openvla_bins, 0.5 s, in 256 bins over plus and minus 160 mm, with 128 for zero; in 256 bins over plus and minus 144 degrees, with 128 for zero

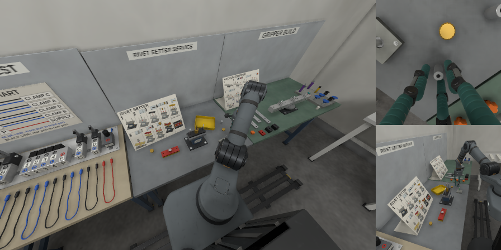R 361 56 1002, 0 65 76, -41 -69 60, 33. Camera 823, 0 -66 -75

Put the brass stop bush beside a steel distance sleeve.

127 112 109 128 128 128 66
